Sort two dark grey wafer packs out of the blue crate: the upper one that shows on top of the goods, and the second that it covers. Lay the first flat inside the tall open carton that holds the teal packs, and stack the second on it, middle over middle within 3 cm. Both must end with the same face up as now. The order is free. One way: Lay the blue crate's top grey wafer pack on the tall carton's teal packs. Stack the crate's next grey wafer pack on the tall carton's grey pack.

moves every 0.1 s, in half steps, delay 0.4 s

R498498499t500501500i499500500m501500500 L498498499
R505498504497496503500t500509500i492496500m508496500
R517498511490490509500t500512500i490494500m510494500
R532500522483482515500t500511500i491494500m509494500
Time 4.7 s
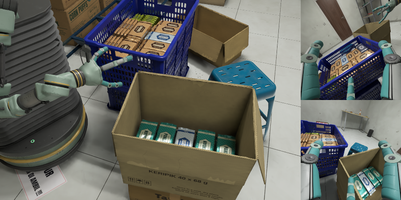C546 R466653441573519566560529425142t500418647i571541647m429541647e360671407 L411644583580513442441496419142t500582647i571459647m429459647e297658609

R544500529476476520500t500507499i491495499m509495499
R551502539474472521500t500506500i491495500m509495500
R555500549469470522500t500505500i491495500m509495500
R560502562467470521500t500506500i490494500m510494500
R565502577466472518500t500507500i490494500m510494500e655424463
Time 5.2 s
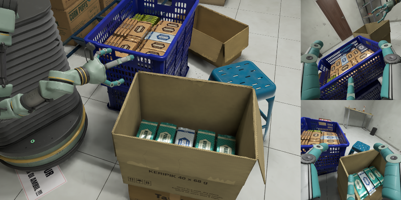C546 R469653444568526568563528427121t500431647i560534647m440534647e364669403 L411644583580513442441496419142t500582647i571459647m429459647e297658609

R571502595465478516500t500508500i490494500m510494500e665424485
R575502610463484515500t500508500i490494500m510494500e672422505
R574502618464496513500t500508500i490494500m510494500
R566502621465508511500t500508500i490494500m510494500
R553502616471518507500t500509500i490494500m510494500
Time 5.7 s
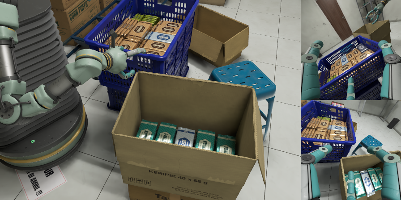C546 R481655455548549572573523436092t500441647i545526647m455526647e389655389 L411644582580513442441496419142t500582647i571459647m429459647e297658609

R537502609476524505500t500512500i495497500m505497500e623440558
R525500600479528504500t500512500i496498500m504498500e607460571
R511500598481532505500i499499500m501499500e598480587
R499500600481536505500t500508498i487493496m513493496e594496607
R487498592485536505500t500504500i499500500m501500500e583488600
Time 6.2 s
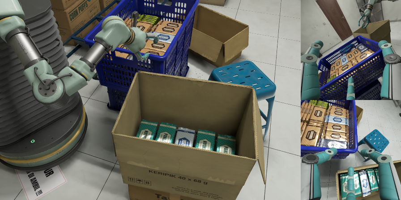C546 R495657478543569558571514431060t500455647i530517647m470517647e422639393 L411644583580513442441496419142t500582647i571459647m429459647e297658609

R480496572488530503500t500508498i492495497m508495497e571462573
R481494551491524501500t500501500i505503501m495503501e561430545
R479498535493518501500t500499501e552414531
R479500528495518502500e548408529
R476502527494518504500e546408535
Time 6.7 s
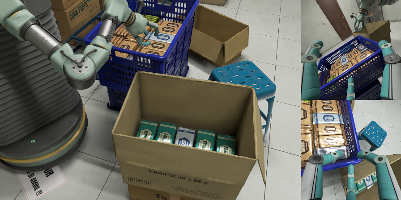C546 R496659497551577538553506415041t500468646i523514646m477514646e442634410 L411644583580513442442496419142t500582647i571459647m429459647e297658609

R473502523494520504500e544408545
R470502520494520504500e540412549
R471500518494522504500e537416557
R468500519491524505500e535428567
R464500524491532507500e535434591
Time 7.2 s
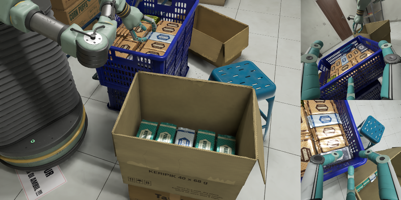C546 R493659504555580526540503409047t500468647i527516646m473516646e453619418 L411644583580513442442496419142t500582647i571459647m429459647e297657609

R462500529489540506500e535446608
R464500535489546506500e532452620
R470502535486548507500e524460623 Le503500499
R476508536488546508500e516464622
R483522536486544507500e510474621
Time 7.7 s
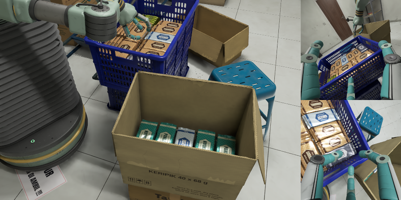C546 R487659508555582513524499403047t500468647i527516646m473516646e460603429 L411644582580513442441496419142t500582647i571459647m429459647e297658609

R489550537485538505500e503488621
R493576536483532504500e497504625
R499596534482522501500e495522615
R501596529482516501500e489538597
R502582520487508501500e489542578
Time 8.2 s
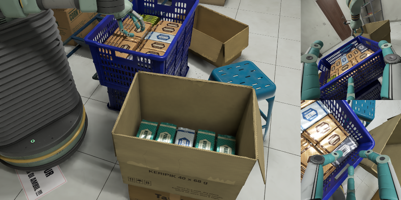C546 R482662514551585489493491401047t500468647i527516646m473516646e465594452 L411644583580513442441496419142t500582647i571459647m429459647e297657609

R501560513491506501500e491540548
Re494524524
R499512502
hold
hold
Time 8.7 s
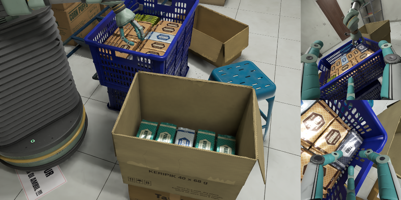C546 R482679520547583472479479404047t500468647i527516646m473516646e464598473 L411644583580513442441496419142t500582647i571459647m429459647e297657609

hold
hold
hold
R499496497
R499494497
hold
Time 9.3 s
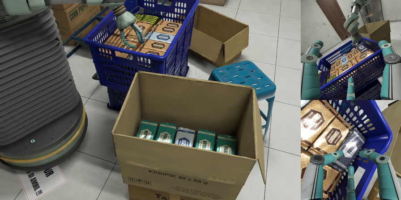C546 R482683520547583470478478405047t500468647i527516646m473516646e463601476 L411644583580513442441496419142t500582647i571459647m429459647e297657608

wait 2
R506506492505500509500
R513516486512500518500
R520530478520500530500
R524538473523500538500
R530542471526500541500
R532542470528500542500
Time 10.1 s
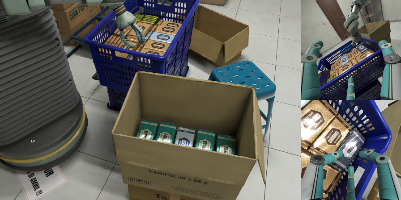C546 R482682520547583471479479405047t500468647i527516646m473516646e463601476 L411644583580513442441496419142t500582647i571459647m429459647e297657609

R532542470528500542500
R530542471529500540500
R525546476523500534500
R519548482518500525500
R511544489511500515500
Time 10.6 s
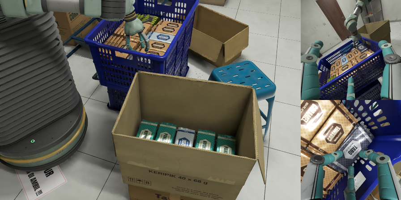C546 R486690516525595484482488402047t500468647i527516646m473516646e464607461 L411644583580513442441496419142t500582647i571459647m429459647e297657609

R504536495
hold
R498510499
hold
hold
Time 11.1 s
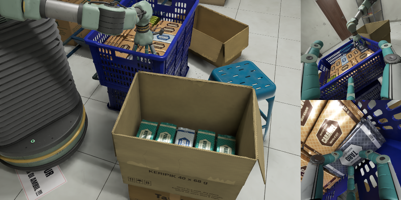C546 R490700512503600498484499401047t500468647i527516646m473516646e463614453 L411644583580513442441496419142t500582647i571459647m429459647e297657609

hold
hold
hold
hold
hold
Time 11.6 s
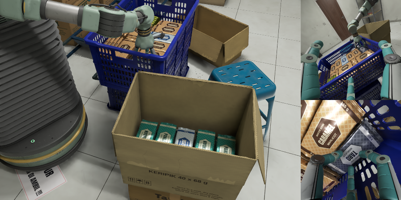C546 R491703512502600499484500401047t500468647i527516646m473516646e463616453 L411644583580513442441496419142t500582647i571459647m429459647e297657609

hold
hold
R497508497498502499500
R498520495497504501500
R496532494497506501500
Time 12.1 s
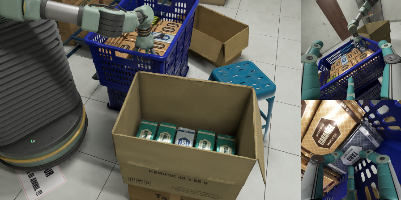C546 R491703512502600499484500401047t500468647i527516646m473516646e463616453 L411644583580513442441496419142t500582647i571459647m429459647e297657609

R497536497
R496534498
R499528497
R497522497i501500501m499500501
hold
hold
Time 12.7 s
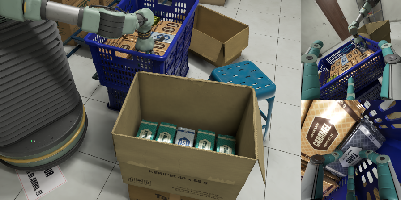C546 R490707511501600498482498402047t500468647i527516646m473516646e462619454 L411644583580513442441496419142t500582647i571459647m429459647e297657609

Ri502501501m498501501
hold
Ri503501502m497501502
Rt500503499i500500501m500500501
Rt500505500i497498501m503498501
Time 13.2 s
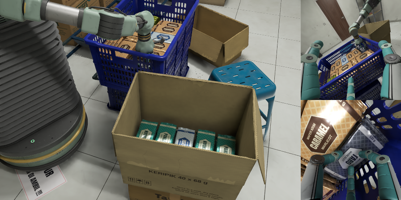C546 R490710512502600498481499402046t500468647i526515646m474515646e462620455 L410644583580512442441496419142t500582647i571459647m429459647e297657608

Ri496498500
Rt500504500i496498500m503498500
Rt500506500i496497500m504497500
Ri496497500m504497500
Rt500506500i496497500m500499500
Rt500500499i495497500
Rt500500499
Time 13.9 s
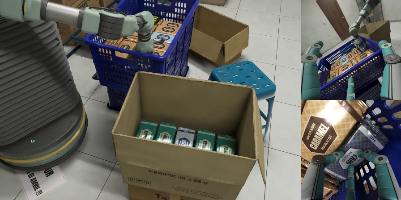C546 R490710512501600498481499402041t500471647i524514646m475515647e462621455 L411644583580512442441496419142t500582647i571459647m429459647e297657609

Rt500503499i498498499m501499500
R497508497t500509498i492495496m507496498
Rt500513496i487493494m512493496
Rt500514495i484491492m515492494
Ri486491493
hold
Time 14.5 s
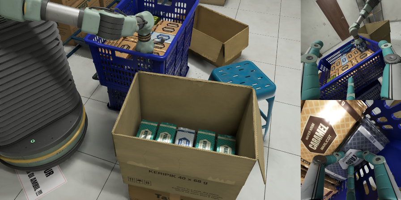C546 R491710511501600498481499402038t500473647i521512647m475514646e462621455 L411644583580513442441496419142t500582647i571459647m429459647e297657609

Ri492495497m511494496
Rt500509497
Ri494497498
Rt500509496i494497497m511494495
Rt500509496i493496497m511493495
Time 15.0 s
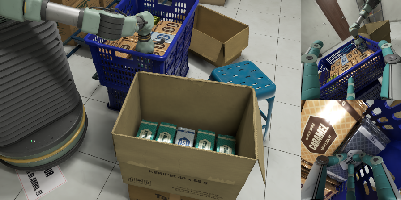C546 R491710512502600498481499402021t500480645i512506642m481511645e462621455 L411644583580513442441496419142t500582647i571459647m429459647e297657609

R498500495t500509497i494497498m510494496
R498494495t500508497i495497498
R498484495m509495496
R497478497t500508497m510494496
R498464499
R499448502
R500436504i494496497
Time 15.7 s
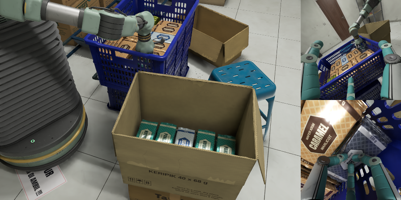C546 R490710511501600498481498402018t500482645i510506643m482511645e462621455 L411644583580513442441496419142t500582647i571459647m429459647e297657609

R502436505
R500452504
R498470504t500508497
hold
hold
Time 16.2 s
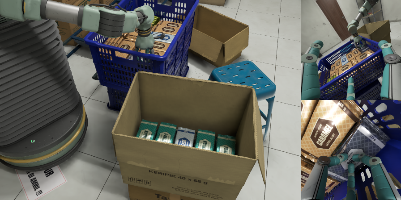C546 R490702512501600498481498402018t500483645i511507644m482512646e463617453 L411644583580513442441496419142t500582647i571459647m429459647e297657609

hold
Rm510493495
hold
hold
hold
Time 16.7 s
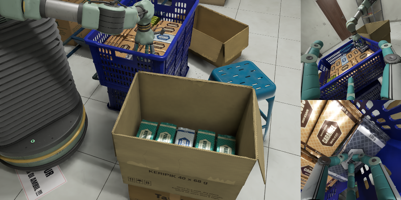C546 R491698512501600498481498402018t500483646i511507644m482512646e463613453 L411644583580513442441496419142t500582647i571459647m429459647e297657609

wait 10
R498484499m509493496
R497468503501500498500t500507497i495497497
R493438506502500496500m508494496
R490412509502500494500t500506498i496497498
R488384512502500494500m508494496
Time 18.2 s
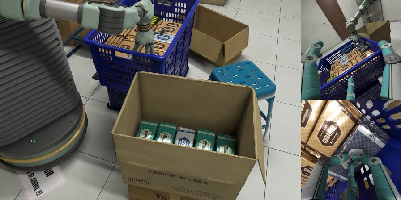C546 R491698512501600498481498402017t500483646i511506644m482512646e463613453 L411644583580513442441496419142t500582647i571459647m429459647e297657609

R485364515503500493500
R485352515503500493500t500507497
R483352510505502493500
R487372486505514493500
R494400458505526493500
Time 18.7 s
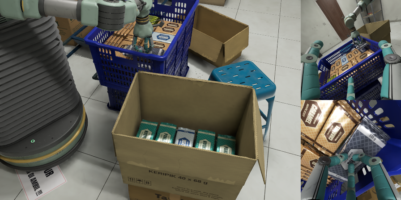C546 R490686513504600499481500402019t500483646i511507645m482512646e464607450 L411644583580513442441496419142t500582647i571459647m429459647e297657609

R502440429505540493500
R506472414504546495500
R507494405505550498500
R508502404505550498500
R508504404505550498500
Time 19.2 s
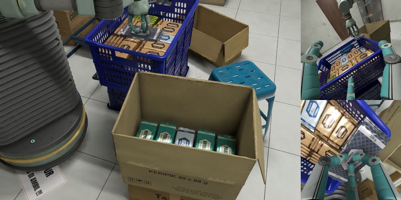C546 R487660514509600502476504403019t500483646i512507645m482512646e464594444 L411644583580513441441496419142t500582647i571459647m429459647e297657609

R508504404504550495500
R509502402503550497500
R509504402503550497500
R511504403503550497500
R510504404504550495500
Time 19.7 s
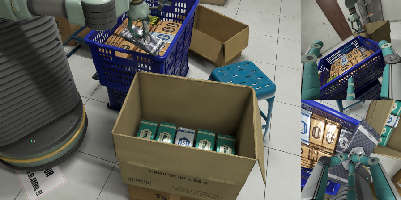C546 R489658496512599502446508416015t500483646i508504643m483513646e460594428 L411644583580513442441496419142t500582647i571459647m429459647e297657609

R508502404504550495500
R508502404506550496500
R508502404506550496500
R508504404505550498500
R510502404504550495500
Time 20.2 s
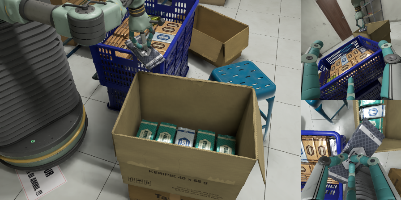C546 R491659476515599500421512440015t500483646i507504642m483513646e453596413 L411644582580513442441496419142t500582647i571459647m429459647e297657609

R510502404503550497500
R508504404504550495500
R508508404503548497500
R507522405505548498500e462508462
R505542411504546500500e469508470
